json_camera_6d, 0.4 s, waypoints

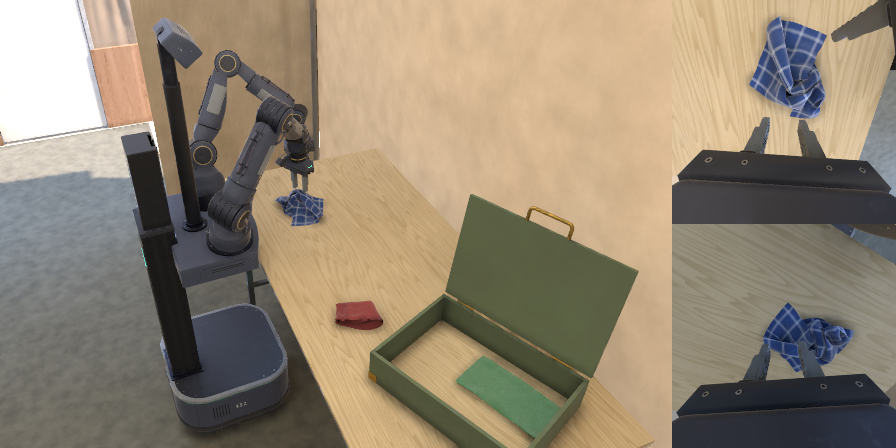R -135 -140 2276, 3 81 59, -78 -35 52, 40. L -143 -225 2392, 0 82 57, -94 18 -27, 40. Base. Camera 1387, 0 -81 -59
{"right": {"position": [-0.135, -0.140, 2.276], "rotation": [-0.621, 0.473, -0.625, -0.783, -0.347, 0.516], "gripper": 0.040}, "left": {"position": [-0.143, -0.225, 2.392], "rotation": [0.328, 0.539, -0.776, -0.945, 0.184, -0.271], "gripper": 0.040}, "base": [0.000, 0.000, 0.000]}

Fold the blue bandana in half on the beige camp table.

{"right": {"position": [-0.139, -0.129, 2.280], "rotation": [-0.897, 0.291, -0.334, -0.441, -0.515, 0.735], "gripper": 0.040}, "left": {"position": [-0.116, -0.214, 2.397], "rotation": [0.113, 0.552, -0.826, -0.994, 0.067, -0.091], "gripper": 0.040}, "base": [0.000, 0.000, 0.000]}
